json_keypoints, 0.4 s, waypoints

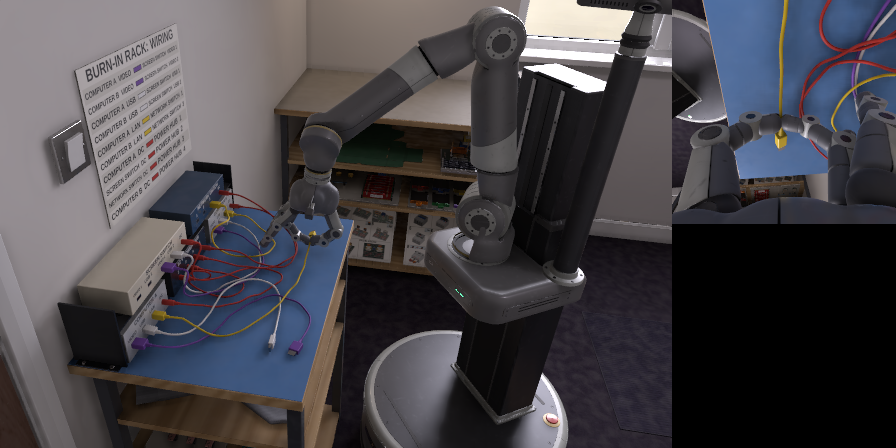R 438 -162 35, 9 -6 -99, 85 -52 11, 0, tips 0 -15 157, 30 101 174, 0 6 160, -30 99 174. Base. Camera 811 855 756, -34 -78 -52, -92 38 3
{"arm": {"points": [426.6, -155.1, 154.3, 429.4, -156.9, 34.0, 446.4, -167.3, 36.2], "thumb": [0.0, -15.0, 156.9], "index": [30.3, 101.0, 173.9], "middle": [0.0, 5.8, 160.2], "ring": [-30.3, 98.8, 174.4]}, "base": [0.0, 0.0, 0.000]}

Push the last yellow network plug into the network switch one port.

{"arm": {"points": [443.7, -138.4, 218.5, 446.1, -139.7, 98.1, 465.3, -146.5, 100.3], "thumb": [0.0, -11.8, 155.3], "index": [30.3, 95.6, 176.1], "middle": [0.0, -1.4, 155.5], "ring": [-30.3, 94.4, 176.1]}, "base": [0.1, 0.0, 0.000]}
